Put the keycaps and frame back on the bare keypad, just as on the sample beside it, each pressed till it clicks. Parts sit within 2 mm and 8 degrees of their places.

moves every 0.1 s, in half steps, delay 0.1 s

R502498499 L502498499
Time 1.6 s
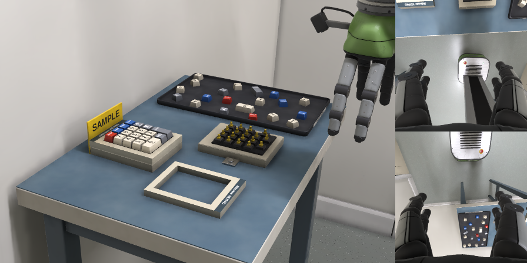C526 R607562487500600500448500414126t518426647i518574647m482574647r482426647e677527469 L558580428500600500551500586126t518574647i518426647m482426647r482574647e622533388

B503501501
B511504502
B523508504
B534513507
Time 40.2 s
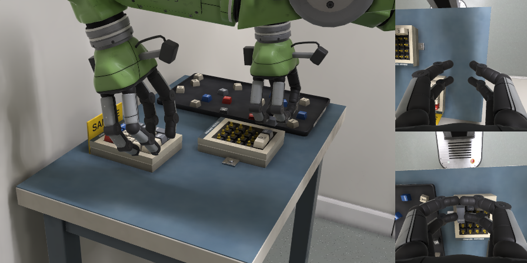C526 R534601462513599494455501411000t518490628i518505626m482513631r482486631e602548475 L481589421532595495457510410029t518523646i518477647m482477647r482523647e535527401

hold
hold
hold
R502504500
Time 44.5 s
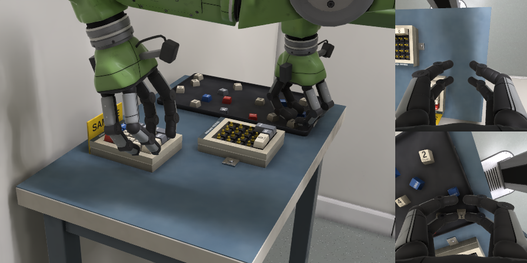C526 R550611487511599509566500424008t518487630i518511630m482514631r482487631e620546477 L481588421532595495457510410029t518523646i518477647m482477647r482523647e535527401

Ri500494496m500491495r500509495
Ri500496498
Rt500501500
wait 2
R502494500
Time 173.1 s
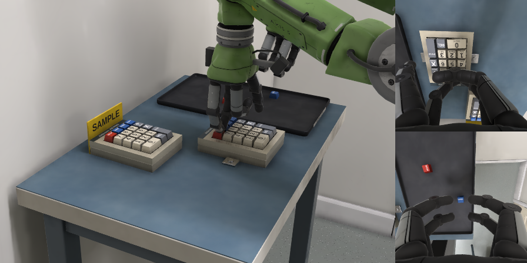C526 R541599522487599506546500589024t518480631i518520631m482520630r482480631e616548480 L513598459502600499455500411044t518470604i518411639m482494647r482506647e563550403

L517500521
L512514506
L505532497t500500498
L503544493t500501497
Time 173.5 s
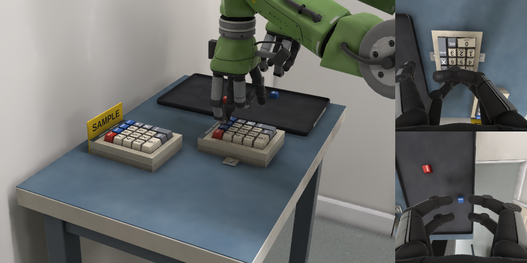C526 R542598521487599506546500589024t518480631i518520631m482520630r482480631e616548479 L515600462502600499455500411044t518470605i518411639m482494647r482506647e563551404

L503540493t500501498
L503532493
L499506496
L498480500
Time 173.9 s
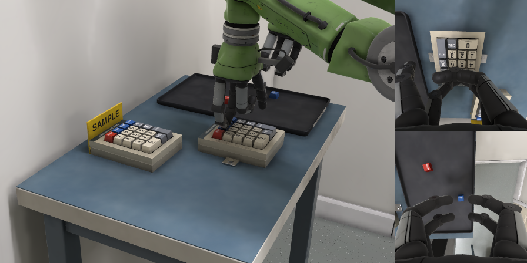C526 R542598521486599507546500589024t518480631i518520631m482520630r482480631e616548479 L516601462500600500455500411045t518471602i518411639m482494646r482506646e563551404

L506476515t500500501
L515484529
L517500521t500499501
L512512506t500499501
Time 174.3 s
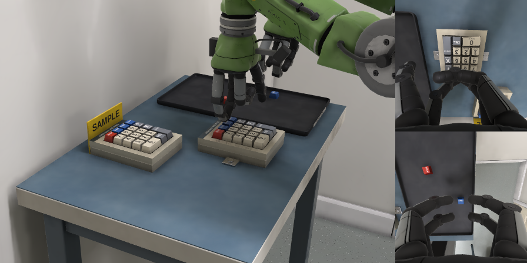C526 R541598522487599506546500589024t518480631i518520631m482520630r482480631e616548479 L516598466502600499454500411045t518471603i518411639m482494647r482506647e562550407

L505532497t500499501
L503546493t500500501
L504540491t500501499
L502532491t500501497
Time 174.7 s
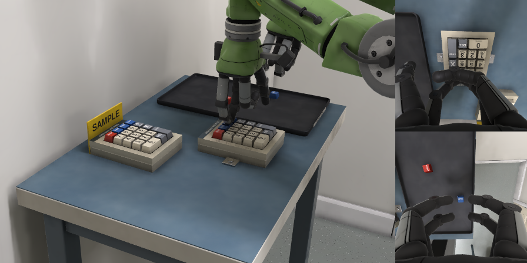C526 R542598521487599507546500589024t518480631i518520631m482520630r482480631e616548479 L518601466501600500455500411044t518470605i518411639m482494646r482506646e563551406

L499506496
L498480500
L506476515
L514484527
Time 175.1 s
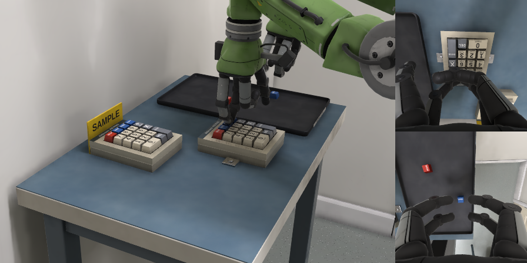C526 R541599522487599506546500589024t518480631i518520631m482520630r482480631e616548479 L517598467502600499455500411045t518471601i518411639m482494647r482506647e562550407

L517500521t500500501
L512512506
L505532497t500500502
L505546493
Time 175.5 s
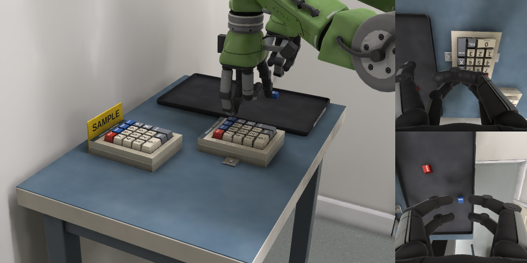C526 R542598521487599506546500589024t518480631i518520631m482520630r482480631e616548479 L520600470502600498455500411044t518471602i518411639m482494647r482506647e562550409

L504540491t500499502
hold
hold
hold
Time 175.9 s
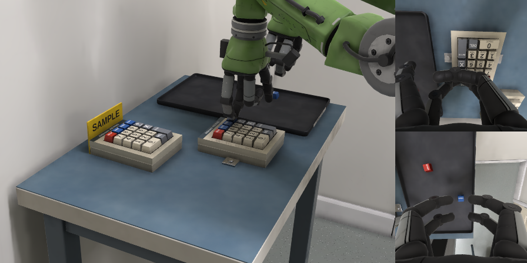C526 R542598521487599507546500589024t518480631i518520631m482520630r482480631e616548479 L520601470500600501455501411044t518470605i518411639m482494645r482506645e563551408

L501506496t500501500m500505499r500495499
L500478498t500500499m500501500r500498500
L498462500t500506512i500503502m500495500r500506500
L495456495499500496500t500521527i500509505m500484500r500517500
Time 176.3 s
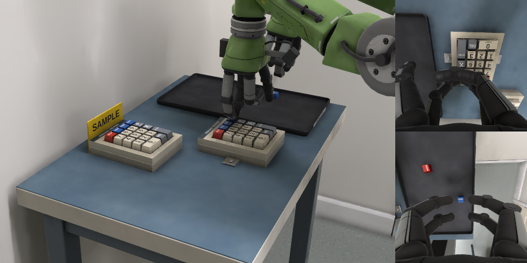C526 R541599522487599506546500589024t518480631i518520631m482520630r482480631e616549479 L519598470502600499455500411044t518471604i518411639m482493647r482506646e562550409

L480462468499500494500t500537534i500512506m500484500
L459466440498500490500t500538528i500511506
L438474418499498486500t500531516i500508503
L425484406498498482500i500505502m500498500
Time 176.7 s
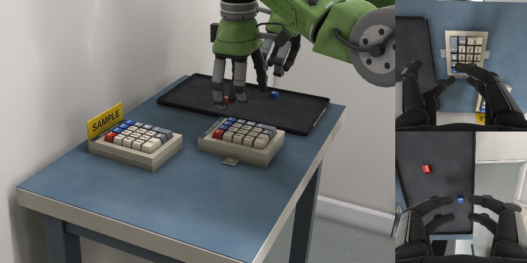C526 R542598521487599506546500589024t518480631i518520631m482520630r482480631e616548479 L512590460508600499455503411072t518511643i518423645m482478646r482522646e558546407

L420490401496500482500t500509502
L422492401496500482500t500506502i500502501
L424494400496500482500i500503501
L426494400496500484500i500504500
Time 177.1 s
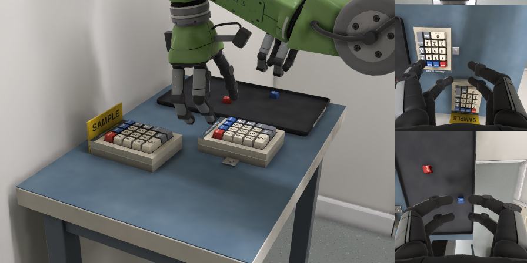C526 R541598521487599506546500589024t518480631i518520631m482520630r482480631e616548479 L498589442520598497456507410079t518521646i518426646m482477646r482523646e549539404

L434496410497500486500i500505500
L444498425497500488500i500505500
L456498442498500492500i500504500
L470498460499500494500i500504500
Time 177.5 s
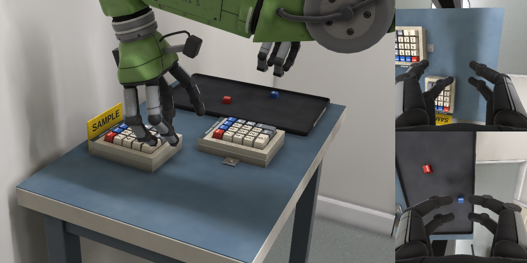C526 R541598521487599506546500589024t518480631i518520631m482520630r482480631e616548479 L485588425531595496457510410074t518522647i518432647m482477646r482523646e537533402

L485498481i500504500
L496498493i500504500
Li500505500
Li500505500
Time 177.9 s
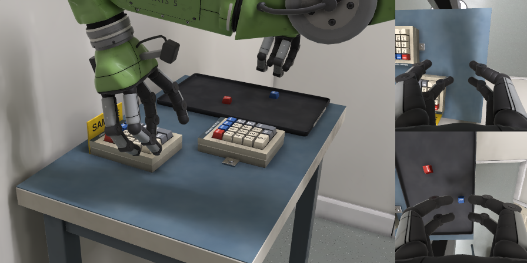C526 R541598521487599506546500589024t518480631i518520631m482520630r482480631e616548479 L482588421533594496457511410069t518523647i518437647m482477646r482523646e535531401

Li500505500
Li500505500
Li500505500
Li500505500
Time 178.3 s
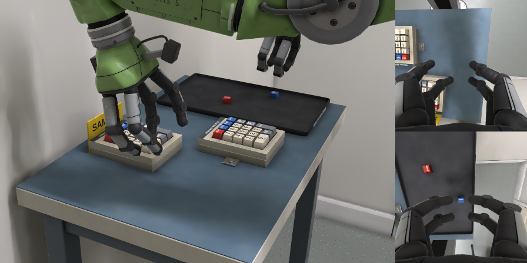C526 R541598521487599506546500589024t518480631i518520631m482520630r482480631e616548479 L482588421532595496457511410063t518523647i518444647m482477646r482523646e535531401

Li500505500
Li500505500
Li500505500
Li500505500
Li500505500
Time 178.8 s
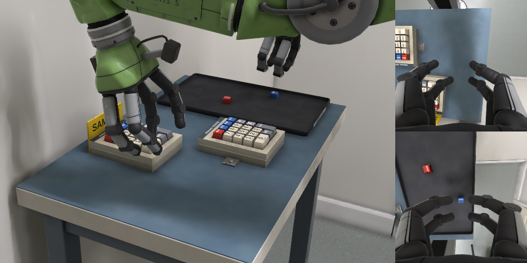C526 R541598521487599506546500589024t518480631i518520631m482520630r482480631e616548479 L482588421532595496457511410056t518523647i518451647m482477646r482523646e535532401

Li500505500
Li500505500
Li500505500
Li500505500
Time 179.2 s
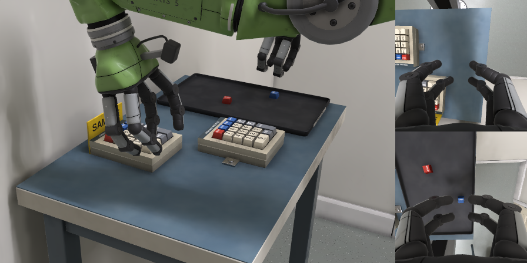C526 R541598521487599506546500589024t518480631i518520631m482520630r482480631e616548479 L482588421532595496457511410050t518523647i518456647m482477646r482523646e535532401

Li500505500
Li500505500
Re498512500 L504498501t500498500i500502500m500502500r500498500
L514498507500500502500t500495500i500505500m500505500r500495500
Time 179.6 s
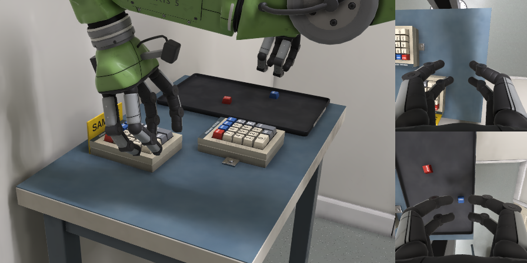C526 R541598521487599507546500589024t518480631i518520631m482520630r482480631e616549479 L482588421532595496457511410045t518522647i518461647m482477646r482523646e535532401

L530500516501500504500t500495500i500505500
Re498500500 L549500526500500508500t500495500i500505500m500505500r500495500e549506499
L565500534500500510500t500495500i500505500m500505500r500495500
L581500547501500514500t500495500i500505500m500505500r500495500
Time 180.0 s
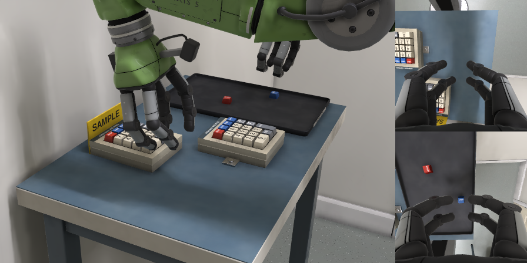C526 R541598521487599507546500589024t518480631i518520631m482520630r482480631e616550479 L492588427526597496456508410032t518515647i518467647m482484646r482517646e545534401

L593504555502500516500t500495500i500505500m500505500r500495500
L599506557502500516500t500495500i500505500m500505500r500495500
L599510557504502516500t500495500i500505500m500505500r500495500
L597512558504502516500t500495500i500505500m500505500r500495500
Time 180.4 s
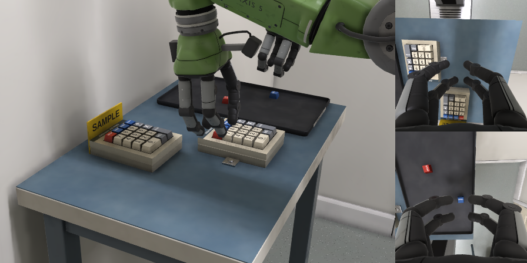C526 R542598521487599506546500589024t518480631i518520631m482520630r482480631e616550480 L509590438515599497455504411022t518510647i518472647m482489647r482512647e563542398

L597516556503500514500t500495500i500505500m500505500r500495500
L585520550503500512500t500496500i500505500m500505500r500495500
L573524541502500510500i500505500m500505500r500495500
L550524530502500508500i500505500
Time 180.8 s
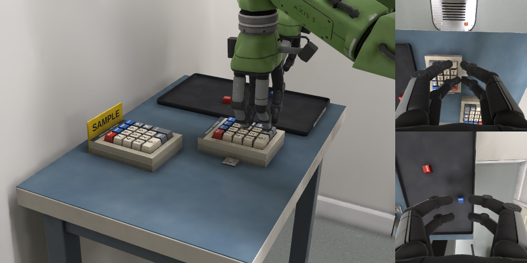C526 R541598521487599506546500589024t518480631i518520631m482520630r482480631e615550480 L526594449505600498455500411011t518505647i518477647m482493647r482507647e572549393

L531526518i500505500
L516518507502502502500i500505500
Li500505500
L502500500i500505500
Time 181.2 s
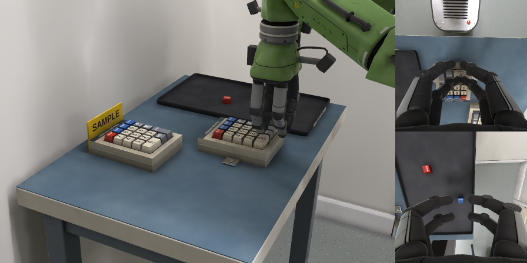C526 R541598522487599506546500589024t518480631i518520631m482520630r482480631e615550480 L531597451503600499454500411005t518504647i518483647m482493648r482507648e574551391

Li500505500
Lt500496496i500492500
Lt500478481i500483501
Lt500469470i500475504
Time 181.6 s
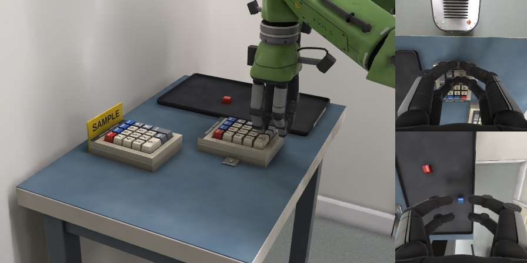C526 R541598521487599506546500589024t518480631i518520631m482520630r482480631e616550480 L530597451503600499454500411002t518498642i518480647m482493648r482507648e574551391

Lt500472467i500475502
Lt500485477i500474500
Lt500495488i500474498
Lt500500493i500474496
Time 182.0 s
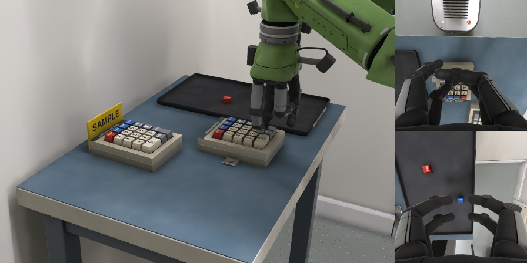C526 R541598521487599506546500589024t518480631i518520631m482520630r482480631e616550480 L530597451503600499454500411009t518470608i518445649m482493648r482507648e574551391

Li500477495
Lt500501495i500481495
Lt500501496i500486496
Li500489497
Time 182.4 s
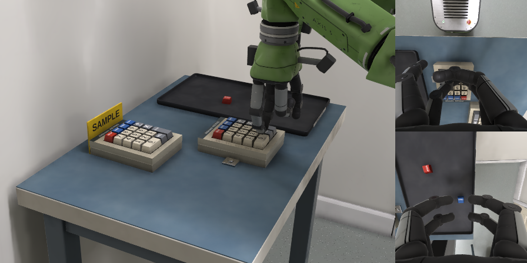C526 R541598521487599506546500589024t518480631i518520631m482520630r482480631e616550480 L530597451503600499454500411031t518471603i518424644m482493648r482507648e574551391

Li500491497
Li500491497
Li500492496
L502506498
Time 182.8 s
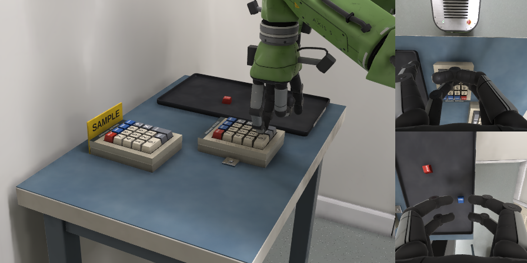C526 R541598521487599506546500589024t518480631i518520631m482520630r482480631e616550480 L530597451503600499454500411042t518471602i518413640m482493648r482507648e574551391

L502516498t500500501
L503532495t500499501
L505544495t500499502
L506540492
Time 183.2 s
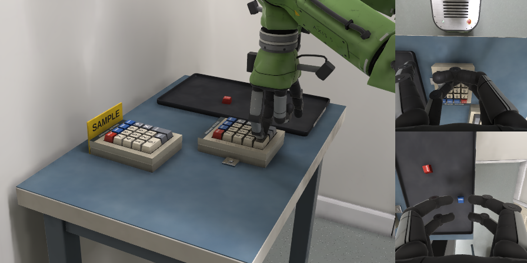C526 R542598521487599507546500589024t518480631i518520631m482520630r482480631e615550480 L530601451501600500454501411044t518471603i518411638m482494646r482507646e574552390

Lt500500502
L505538493
L505538493494500493500t500500501
Lt500500498
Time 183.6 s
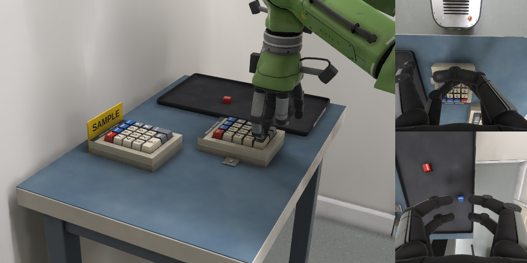C526 R542598521487599507546500589024t518480631i518520631m482520630r482480631e615550480 L531601451499600501454501411044t518471605i518410638m482494646r482508646e575552390

L505534493t500500497
L503510495
L502482500
L511478520
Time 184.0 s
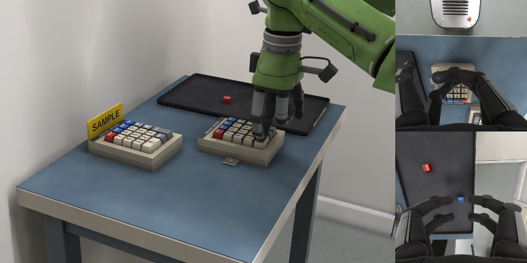C526 R542599521487599506546500589024t518480631i518520631m482520630r482480631e615550480 L531600451501600499454500411044t518471602i518410638m482494647r482507647e574552390

L520484543t500500501
L522500534
L514510515
L508530498t500500502
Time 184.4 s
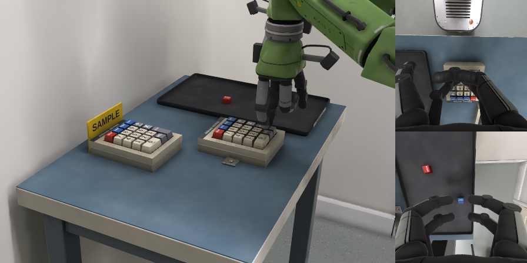C526 R542598522487599506546500589024t518480631i518520631m482520630r482480631e616550480 L534599458502600498454500411044t518471603i518410638m482493648r482507648e572552394

L505544493
L504540491t500500502
L502536491
L501510494t500500498
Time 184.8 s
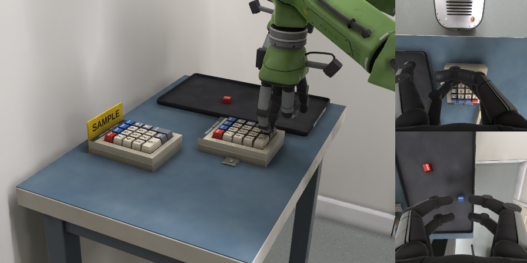C526 R542598521486599507546500589024t518480631i518520631m482520630r482480631e616550480 L534601458500600501454501411044t518471605i518410638m482494646r482507646e573553393

L498484498
L498478517
L500482537
L504500528
